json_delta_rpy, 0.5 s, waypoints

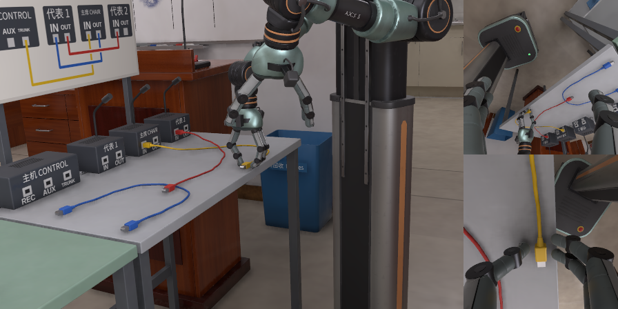R 116 -226 797, 4 2 -100, -46 89 0, 28, tips 0 -23 145, 12 21 146, -12 22 146. L 315 157 999, -7 -36 -93, 93 -36 7, 126, tips 0 75 145, 12 -74 147, -12 -74 147. Base. Camera 888 947 1194, -51 -82 -26, -84 54 -6

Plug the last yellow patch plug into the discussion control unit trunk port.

{"right": {"position": {"x": 0.0, "y": 0.0, "z": -2.0}, "rotation": {"roll": -0.2, "pitch": -0.3, "yaw": -0.1}, "grip": 0.14, "thumb": {"thumb_x": 0.0, "thumb_y": 6.4, "thumb_z": 0.0}, "index": {"index_x": 0.0, "index_y": -4.1, "index_z": 0.0}, "middle": {"middle_x": 0.0, "middle_y": -6.5, "middle_z": 0.0}}, "left": {"position": {"x": 1.1, "y": 0.7, "z": 0.2}, "rotation": {"roll": 0.5, "pitch": 0.0, "yaw": 0.0}}, "base": {"forward": -0.2, "left": -0.2, "turn_left": 0.0}}
